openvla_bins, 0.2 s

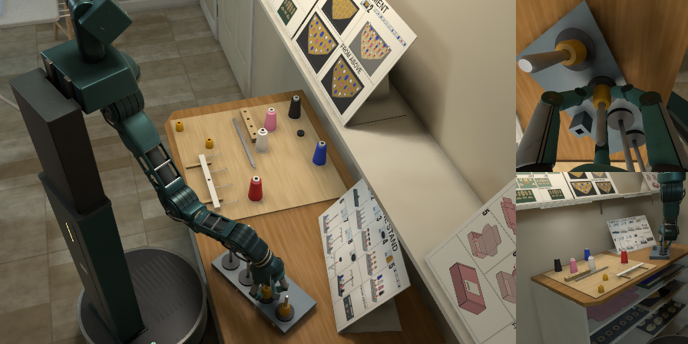R 24 348 1552, -1 68 74, -96 -21 17, 31, tips 0 -24 152, 21 12 152, -20 12 152. Base. Camera 1440, 4 -67 -74

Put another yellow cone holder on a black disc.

128 128 128 128 128 128 66 128 127 128 128 128 128 128 128 128 128 128 128
